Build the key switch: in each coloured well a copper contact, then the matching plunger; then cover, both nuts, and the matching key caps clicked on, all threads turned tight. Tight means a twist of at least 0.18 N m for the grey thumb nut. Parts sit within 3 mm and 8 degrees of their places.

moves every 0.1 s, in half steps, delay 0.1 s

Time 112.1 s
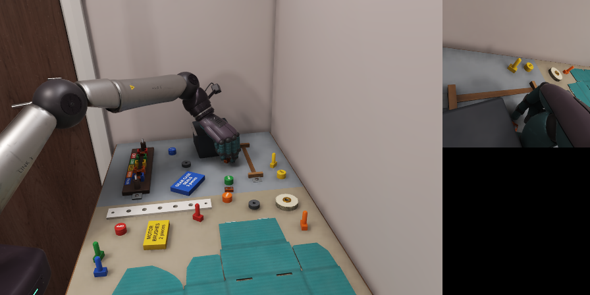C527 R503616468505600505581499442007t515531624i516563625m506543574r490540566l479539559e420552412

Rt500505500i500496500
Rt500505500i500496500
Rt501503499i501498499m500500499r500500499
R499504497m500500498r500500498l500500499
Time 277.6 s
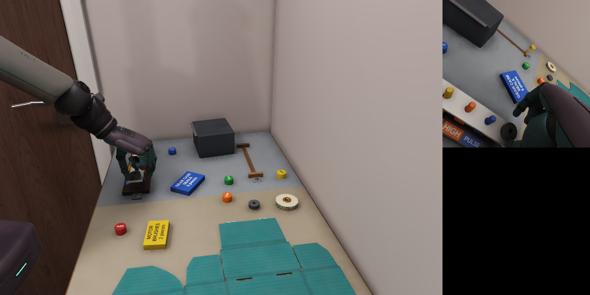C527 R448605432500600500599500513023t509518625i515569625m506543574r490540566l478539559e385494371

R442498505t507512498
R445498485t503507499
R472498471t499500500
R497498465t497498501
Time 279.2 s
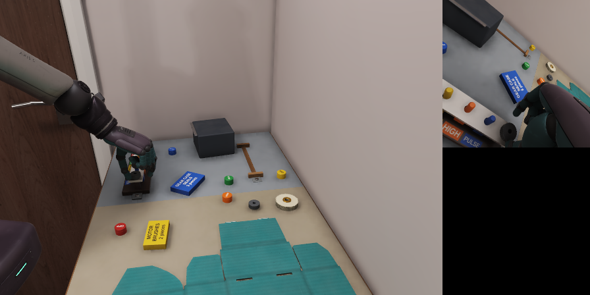C527 R448605433500600500599500513025t508516625i515570626m506543574r490540566l478539559e384494372

R442498505t507512499
R445498485t501505499
R472498471t498500500
R497500465t497497500
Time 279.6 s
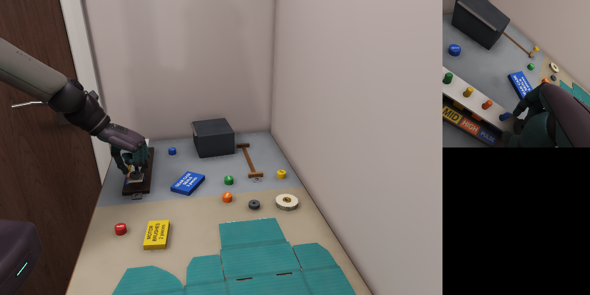C527 R442605436500600500599500513015t518527624i515570625m506543574r490540566l478539559e382494371

R506500461
R501500452
R499500453i499493499
R526500470i499491499
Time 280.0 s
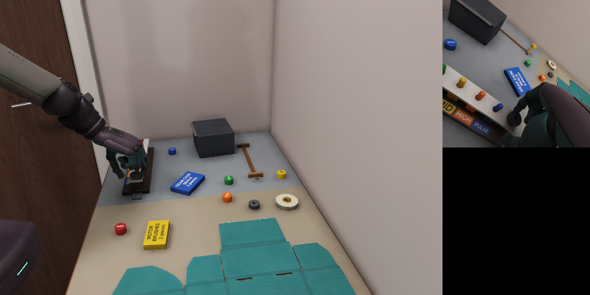C527 R442605432500600501599500513021t516524624i516576626m506543574r490540566l478539559e382493367

R557500492i500492499
R554500513i500498500
R525500526i500501500
R500500531
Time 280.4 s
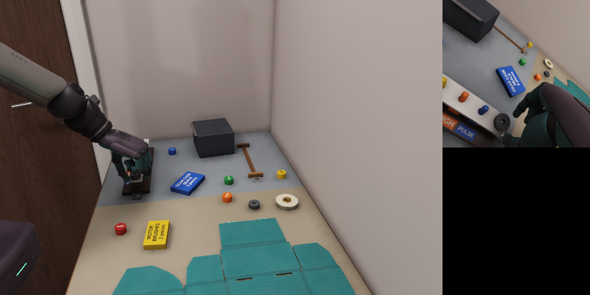C527 R448605428500600500599500513017t515524624i515568625m506543574r490540566l478539559e384493368

R494498535
R498498541i500501500
R500498542t507505500
R471498528t510509500
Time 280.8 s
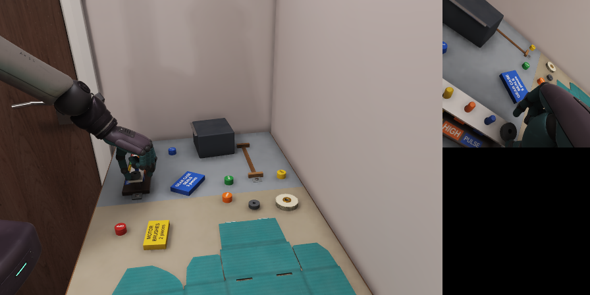C527 R448605432500600500599500513024t508517624i515569625m506543574r490540566l478539559e384494372

R442498510t510513499
R445498485t504507499
R472498471t499500500
R498498463t497497500
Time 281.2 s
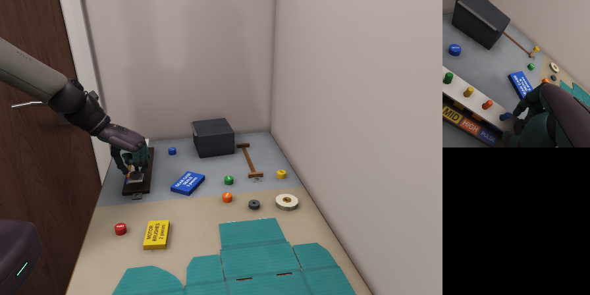C527 R442605436500600500599500513015t518527624i515570625m506543574r490540566l478539559e383494371

R506500461
R501500452i499497500
R500502449i498494499
R527500471i499491499
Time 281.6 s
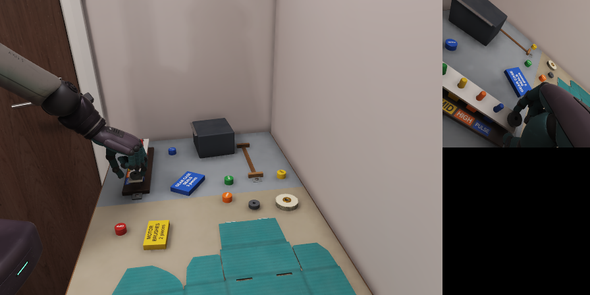C527 R442605432500600501599500513021t516524624i516576626m506543574r490540566l478539559e382493367

R559500493i500492499
R554500513i500497500
R526498524i500501500
R500498531
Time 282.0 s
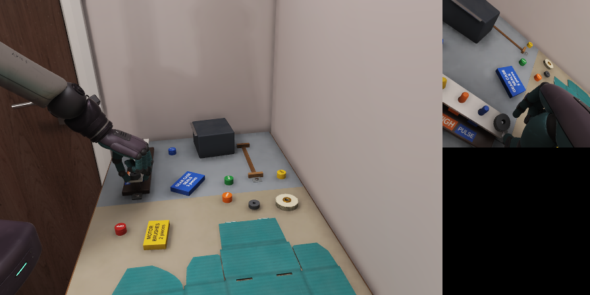C527 R448605428500600500599500513016t515524624i515567625m506543574r490540566l478539559e384493368

R494498535
R498498541i500501500
R497498543t508505501
R467498531t513508501
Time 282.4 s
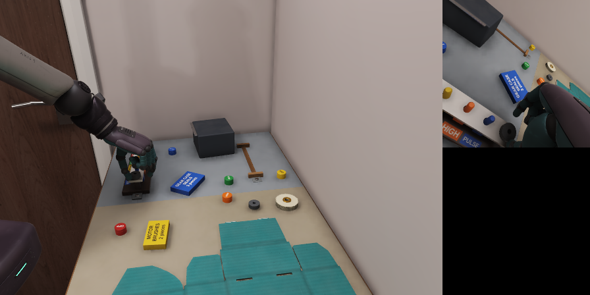C527 R449605432500600499599500513023t505518623i515569625m506543574r490540566l478539559e384494372

R441498511t514513500
R447498485t506508499
R475498470t499500500
R498498463t496497500
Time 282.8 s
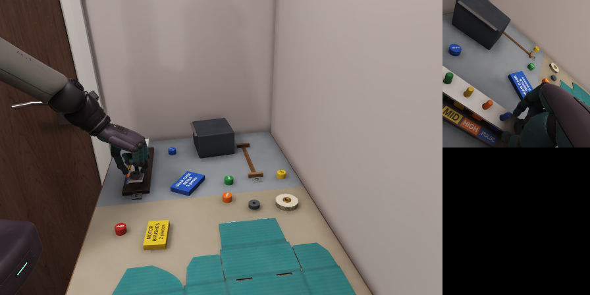C527 R443605436500600500599500513016t518526624i515570625m506543574r490540566l478539559e383494371

R504500460
R499500451i499497500
R497500452i499494499
R509500473i500491499
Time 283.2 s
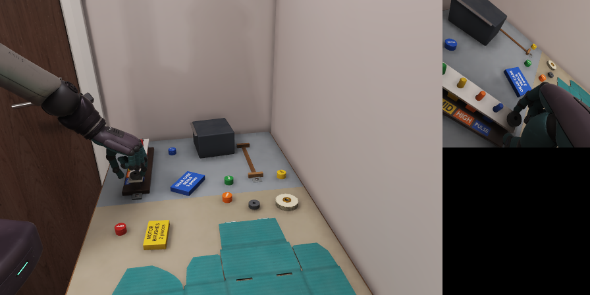C527 R442605430500600500599500513021t515524624i515576626m506543574r490540566l478539559e382493367

R524498496500498500500i500493499
R525500517498484499500
R516498528500468500500i500501500
R504498524500454500500
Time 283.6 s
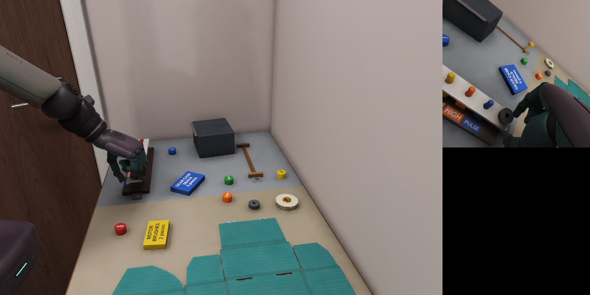C527 R445605428500600500599500515017t515524624i515568625m506543574r490540566l478539559e383493366

R499498515500452500500
R497498505502464496500
R497498501503480493500
R496498500503492493500
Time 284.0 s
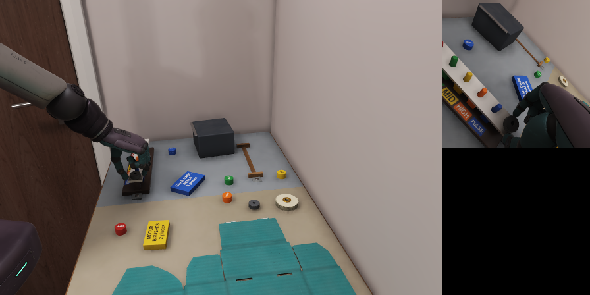C527 R445605431500600500592500538018t515524624i515569625m506543574r490540566l478539559e384493365

hold
hold
hold
hold
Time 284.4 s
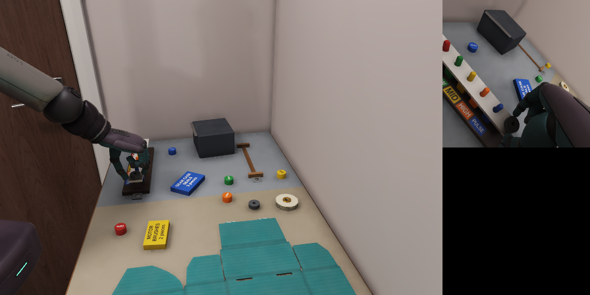C527 R445605432503600501591496542018t515524624i515569625m506543574r490540566l478539559e383492364

Rt500505500i500496500
hold
Ri500496500
Rt500504500i500496500
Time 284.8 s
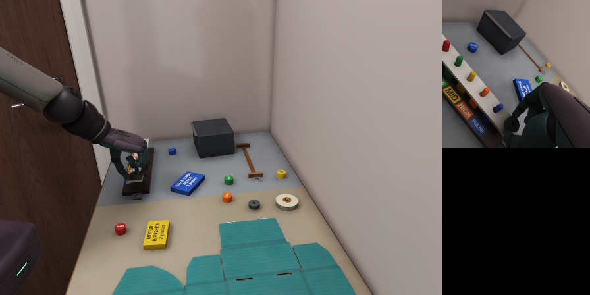C527 R445605432503600501591496542012t515528624i515566625m506543574r490540566l478539559e383492364

Rt499500500i500499500
Rt501511497i502488497m500500498r500500499l501500499
Rt503523492i504477491m500500497r500500497l501500497
Rt503531487i505470486m500500497
R501498498500502500500i505471487m500500497r500500497l501500497
R500498500501510498500i504470487m500500497r500500497
R500498500501522498500t503530487m500500497l500500498e489504517
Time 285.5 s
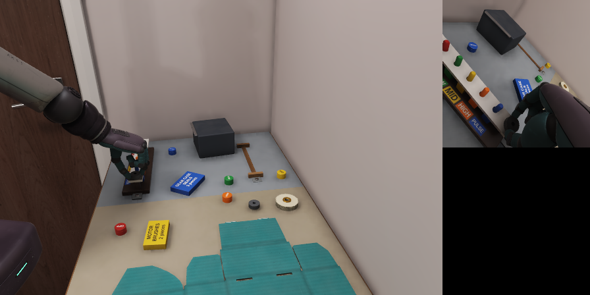C527 R445605432503600501591496541008t515530624i516564625m506543571r490540562l479539556e383492364

R499498497500530500500i505471487m500500497r500500497l500500498
R500498500500534500500
R500498500500534500500t505530488m500500497r500501497l500501498
R501498498500536500500
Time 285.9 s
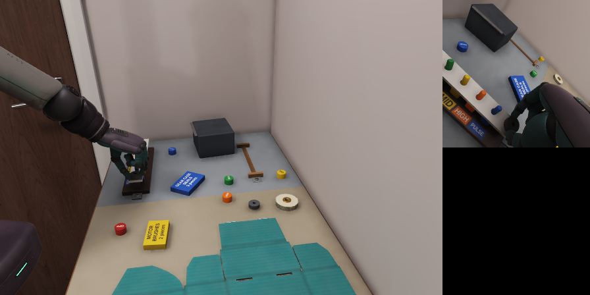C527 R445605432504600501595496531008t514530624i517564625m506543567r490540560l479539554e382493367

R499498497500536500500t508531487m500500497r500501498l500501498
R499498497500536500500
R499498497500536500500
R499498497500536500500t511531487m500501499r500501499l500501499e508506524
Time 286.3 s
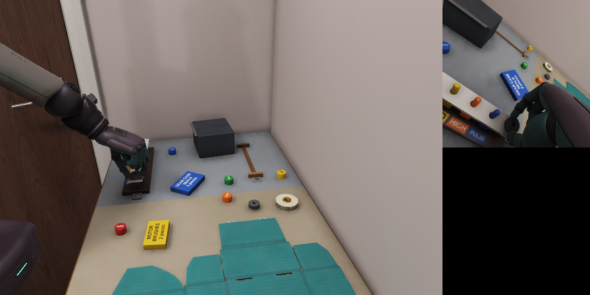C527 R445605432504600500600496509008t511530623i518563625m506544564r490541557l478541551e381494371

R499498497500536500500
R499498497500534500500t513531487m500501499r500502499
R499498497500528500500
R499498497500522500500
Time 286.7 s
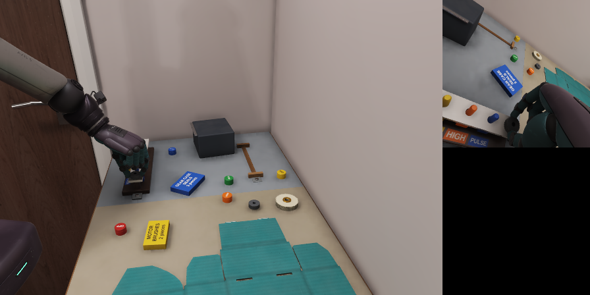C527 R445605432504600499599496489008t511531623i518563625m506545563r490542556l478542551e382495375

R499498497500516500500
R499498497500514500500t514531487
R501498498500512500500
R501498498500512500500
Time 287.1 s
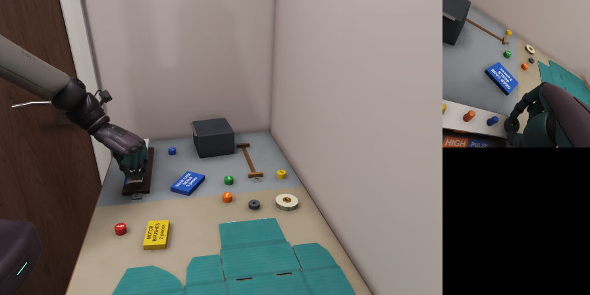C527 R445605432504600499598496480009t511530624i518563625m506545562r490543556l478542550e382496377

R501498498500512500500
R499500497500498500500t514532486
hold
R499498497
